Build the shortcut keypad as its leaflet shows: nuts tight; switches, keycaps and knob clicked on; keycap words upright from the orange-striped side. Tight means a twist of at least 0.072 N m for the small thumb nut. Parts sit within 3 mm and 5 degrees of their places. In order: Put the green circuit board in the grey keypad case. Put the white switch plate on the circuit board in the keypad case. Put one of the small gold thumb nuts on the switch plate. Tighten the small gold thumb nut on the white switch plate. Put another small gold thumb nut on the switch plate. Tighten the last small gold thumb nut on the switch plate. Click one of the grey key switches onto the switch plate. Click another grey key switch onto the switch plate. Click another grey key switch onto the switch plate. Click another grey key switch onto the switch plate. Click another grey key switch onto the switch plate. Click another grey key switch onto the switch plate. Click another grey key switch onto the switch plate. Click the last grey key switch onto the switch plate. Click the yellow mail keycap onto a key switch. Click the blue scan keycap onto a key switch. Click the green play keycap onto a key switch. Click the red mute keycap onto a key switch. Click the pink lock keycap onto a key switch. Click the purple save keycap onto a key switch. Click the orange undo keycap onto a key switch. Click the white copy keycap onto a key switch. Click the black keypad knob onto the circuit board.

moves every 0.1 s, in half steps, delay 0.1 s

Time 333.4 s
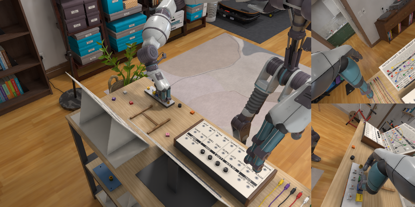C541 R509725520500600501548501412007t524539632i526577636m509554592e530631637 L569613344500600500585500552119t522514652i530370654m506370654e694604379

R502506500498494500500
R502506502498490500500t500500501
R502506502500488498500t500500502
R502506502500488498500
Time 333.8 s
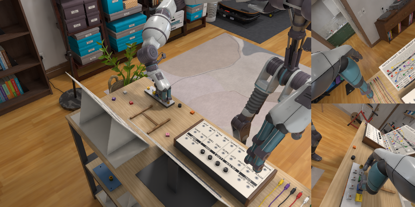C541 R509725520500600500552500415007t524539632i526577636m509554592e530632636 L569613344500600500585500552119t522514652i530370654m506370654e694604379

R500506500500492500500
R500506500500496500500
hold
hold
